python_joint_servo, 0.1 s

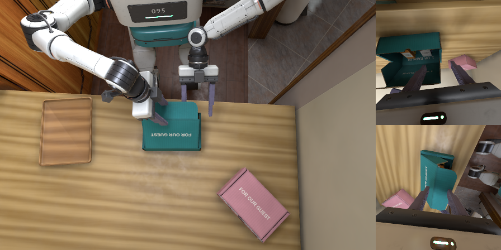R joints 123 17 -98 72 -56 84 -31, 512 -10 195, 10 28 -95, -99 8 -8, 59. L joints 142 30 -126 132 -118 61 109, 503 107 127, 79 -6 -61, 5 100 -4, 80. Torso joints 206. Base. Camera 736 45 983, -22 3 -98, 9 100 1
right.servo_j([2.149, 0.301, -1.718, 1.257, -0.977, 1.471, -0.535])
right.gripper.move(0.059)
left.servo_j([2.478, 0.524, -2.197, 2.303, -2.053, 1.061, 1.900])
left.gripper.move(0.080)
torso.move(0.206)
base.move(0.000, 0.000, 0.000)

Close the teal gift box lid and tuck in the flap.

right.servo_j([2.147, 0.302, -1.720, 1.270, -0.980, 1.462, -0.528])
right.gripper.move(0.060)
left.servo_j([2.531, 0.642, -2.174, 2.333, -1.920, 1.067, 1.679])
